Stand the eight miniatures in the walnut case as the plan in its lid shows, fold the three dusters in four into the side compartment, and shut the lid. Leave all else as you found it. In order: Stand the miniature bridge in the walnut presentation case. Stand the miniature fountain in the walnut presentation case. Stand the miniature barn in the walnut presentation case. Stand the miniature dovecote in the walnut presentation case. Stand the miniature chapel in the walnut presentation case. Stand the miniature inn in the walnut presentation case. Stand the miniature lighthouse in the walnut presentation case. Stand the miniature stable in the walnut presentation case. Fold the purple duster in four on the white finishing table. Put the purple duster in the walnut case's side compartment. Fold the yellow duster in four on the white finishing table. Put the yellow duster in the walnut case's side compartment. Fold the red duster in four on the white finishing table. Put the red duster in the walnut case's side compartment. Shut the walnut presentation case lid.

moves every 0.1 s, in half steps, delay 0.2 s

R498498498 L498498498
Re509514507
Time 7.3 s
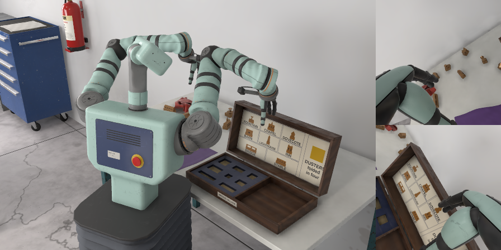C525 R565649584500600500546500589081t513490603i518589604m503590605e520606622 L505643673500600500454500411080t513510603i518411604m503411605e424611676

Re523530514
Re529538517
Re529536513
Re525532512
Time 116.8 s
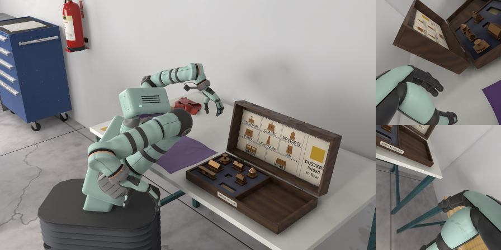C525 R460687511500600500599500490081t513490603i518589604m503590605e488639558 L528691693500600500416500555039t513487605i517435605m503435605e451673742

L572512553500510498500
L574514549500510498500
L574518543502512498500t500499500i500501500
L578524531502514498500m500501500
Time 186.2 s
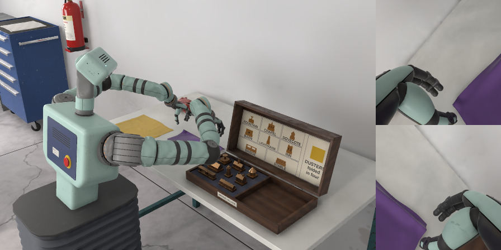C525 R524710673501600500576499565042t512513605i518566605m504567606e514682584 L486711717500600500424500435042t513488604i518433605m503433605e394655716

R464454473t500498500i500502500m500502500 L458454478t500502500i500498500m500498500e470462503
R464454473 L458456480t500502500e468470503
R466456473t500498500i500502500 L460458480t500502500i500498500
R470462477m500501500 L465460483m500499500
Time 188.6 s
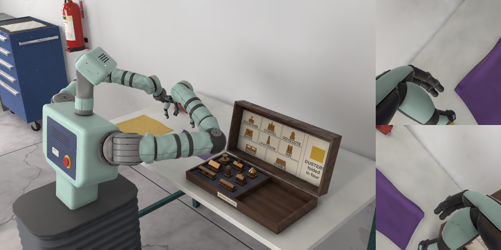C525 R507690661500600500576500565049t512509605i518570605m503570605e518669580 L478704711500600500424499435032t513483604i518439605m503437605e388651717

L532538507t500495500i500504500m500505500
L530538507t500492500i500504500m500505500
L528540506t500495500i500507500m500505500
L522538504t500497500i500504500m500505500
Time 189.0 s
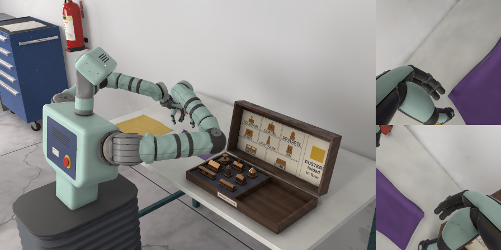C525 R507690661500600500576500565049t512509605i518570605m503570605e518669580 L485713713499600500424499435020t513477604i518444605m503444605e395657716

L518536504t500497500i500505500m500505500
L514534501i500505500m500505500
L508530501t500496500m500506500
L506524501t500496500i500505500m500506500
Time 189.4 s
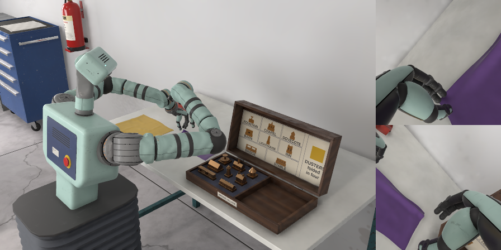C525 R507690661500600500576500565049t512509605i518570605m503570605e518669580 L489722715500600500424499435010t513473604i518449605m503450605e399663714

L504518500t500496500i500505500m500506500
L502508500t500496500i500505500m500505500
L500500498t499496500i500505500
Lt499496500
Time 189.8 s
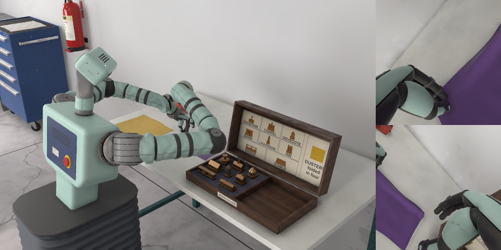C525 R507690661500600500576500565049t512509605i518570605m503570605e518669580 L491727715500600500424500435000t513468604i518455606m503457606e401666714

Lt500496500
Lt501491497i499508497m500503498
L498500498t502481492i498514494m501506496
L498504498i498513494
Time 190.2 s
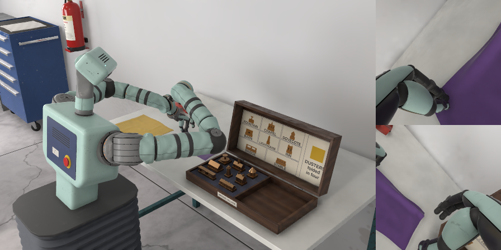C525 R507690661500600500576500565049t512509605i518570605m503570605e518669580 L491727715500600500424500435000t513465605i518457606m503458605e401666714

L496506500t502486494i498510495m501504498
L496506500t501498499i498503499m500501500
L498504498t500501500i498499500m499499501
L498504498t501500499i500502499m499500500
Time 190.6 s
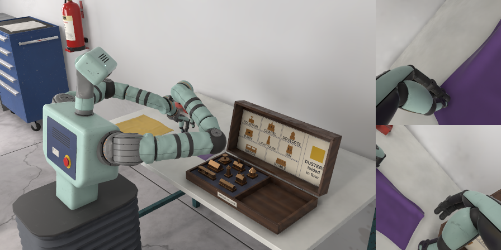C525 R507690661500600500576500565049t512509605i518570605m503570605e518669580 L491729715500600500424500435000t512463604i518458605m504459605e401667714

hold
Lt502486494i499510496m500507498
Lt504474487i498517491m501510495
Lt505469483i497520489m502512494
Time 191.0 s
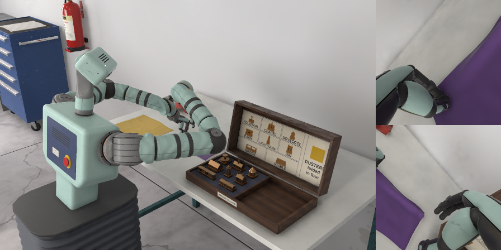C525 R507690661500600500576500565049t512509605i518570605m503570605e518669580 L491730715500600500424500435000t511465603i518460605m503460605e401667713

Li497519489
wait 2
Li497518489m502512493
hold
Lt506473484
hold
L500498500
L504498502
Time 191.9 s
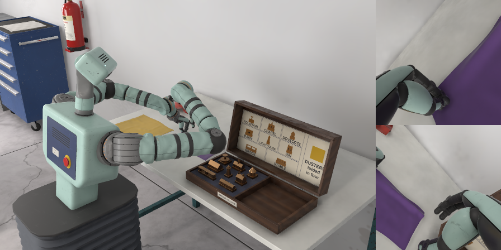C525 R507690661500600500576500565049t512509605i518570605m503570605e518669580 L491730715500600500424500435000t511460602i518463604m503461605e401667713

L506498505e512498495
L506498505
L508498505
L507496507
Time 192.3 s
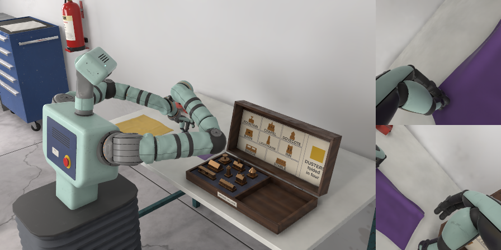C525 R507690661500600500576500565049t512509605i518570605m503570605e518670580 L492730716500600500424500435000t511460603i518463604m503461605e402667713

L507496507
L507498507500498498500
L504498504
hold
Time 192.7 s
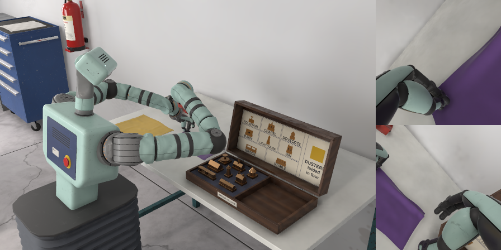C525 R508690661500600500576500565049t512509605i518570605m503570605e518669580 L494730718500600500424500435000t511460603i518463604m503461605e404667712

hold
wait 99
L500490498t505476486i497516491m502511494
L498482498t505479489i498513493m501509495
L496472498500502500500t504486493i498508495m501505496
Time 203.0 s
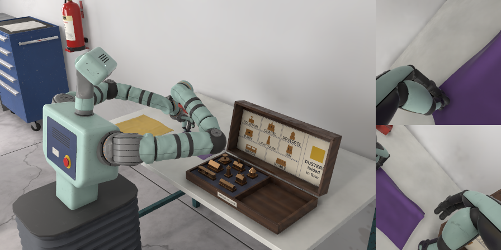C525 R507690661500600500576500565049t512509605i518570605m503570605e518670580 L494729718501600500425500434000t511460603i518463604m503461605e404667712

L492464495t503496498i500501499m500500498
L483458492t502509501i501490501m500492499
L473456488500500502500t500506501i500493502m500496500
L465454487t500511502i500490502m500492501
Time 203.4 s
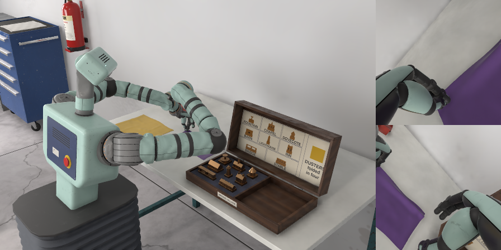C525 R508690661500600500576500565049t512509605i518570605m503570605e518669580 L493723717501600500424500435000t511460602i519460604m503458605e401663714

L461452484t500508502i500495501m500495501
L459450484t500510501i499491500m500491500
L459452484t501503500i499498499m500497500
L461456484t501506500i499494499m500494500
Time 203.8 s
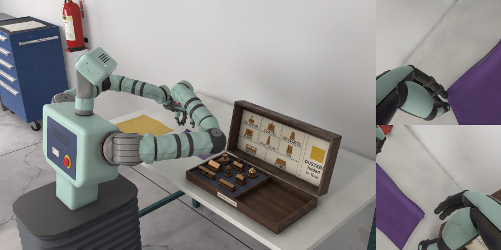C525 R507690661500600500576500565049t512509605i518570605m503570605e518669580 L485713714500600500424500435007t511471604i519451606m503450605e394657716

L463458485t501502500i499498500m500498500
L467462487t501507500i500492500m500493500
L473466488t500503500i500497500m500498500
L477472490t500508500i500493500m500493500
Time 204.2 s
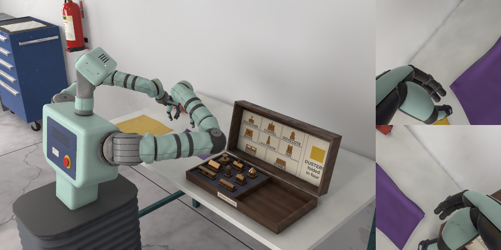C525 R507690661500600500576500565049t512509605i518570605m503570605e518669580 L477704712500600500424500435018t512476604i518445605m503445605e387651718

L481476492t500502500i500498500m500498500
L487482493t500507500i500493500m500493500
L489486493t500506500i500494500m500494500e494488499
hold
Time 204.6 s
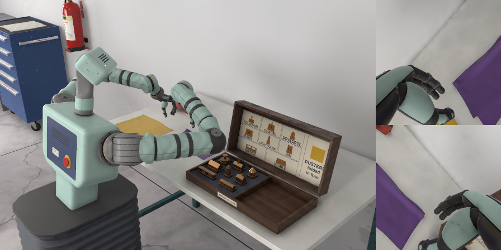C525 R507690661500600500576500565049t512509605i518570605m503570605e518670580 L473700710500600500424500435028t512481604i518440605m503440605e384648718

hold
hold
hold
R498504498t500501500i499499500 L498502496t500499500
R498512498t500503500i499497500m500497500 L499508494t500497500i500503500m501503500
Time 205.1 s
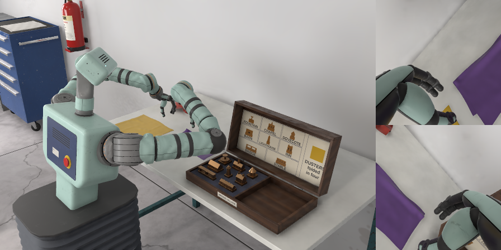C525 R507690661500600500576500565049t512509605i518570605m503570605e518670580 L472699710500600500424500435039t512486604i518435605m503435605e383647718

R498522498i500498500m500499500 L499514490t501496500i500502500m501501500
R500530500t501512499i500492499m500495499 L497520488t501488498i500508499m500504499
R500536500t500504500i500496500m500495500 L497524486t500496500i500504500m500504500
R498540500t500506500i500493500m500492500 L497528486t500497500i500504500m500505500
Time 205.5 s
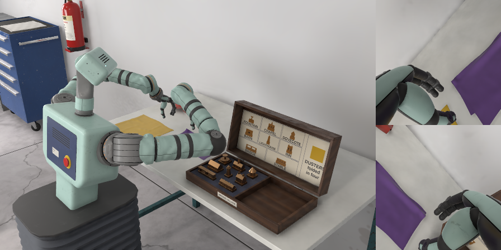C525 R507694661500600500576500565045t512511605i518568605m503569605e518673580 L472702708500600500424500435034t513484604i518437605m504436605e384648718

R498542500t500503500m500490500 L497528486t500500501i500503500m500504500
R498540500t500506500i500493500m500493500 L499528484t500496501i500506500m500507500
R500540500t500510500i500490500m500495500 L499528484500500498500t500495500i500504500m500505500
R500542500t500503500i500496500m500495500 L497528486t500496500i500504500m500505500
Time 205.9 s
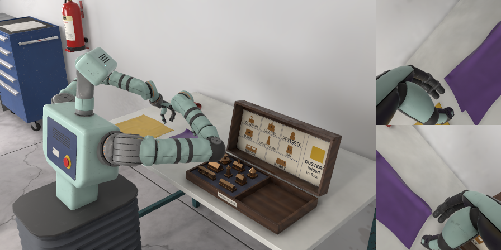C525 R508704662500600500576500565029t513518604i518560605m503559605e517679579 L472708706500600500424500435024t513479604i518442605m504442605e386652718

R498542500t500504500i500495500m500495500 L497528486t500496500i500504500m500505500
R498540498t500503500i500495500m500495500 L497530486i500504500m500505500
R498540498m500495500 L499532488t500496500i500504500m500505500
R498540498t500504500i500495500m500495500 L499532490t500496500i500504500m500505500
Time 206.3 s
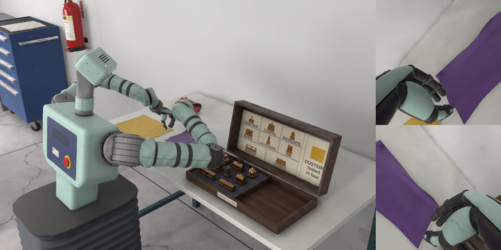C525 R508713662500600500576500565017t513524604i518553605m504553605e515686578 L472715703500600500424500435013t513474604i518448605m504448605e387656718

R500538500t500505500i500495500m500495500 L499530492t499496500i500504500m500505500
R498536500i500495500m500495500 L499530494t499496500i500504500m500505500
R498530498t500505500i500494500m500495500 L499526494t500496500i500505500m500505500
R498522498t500505500m500495500 L498520496t500495500i500505500
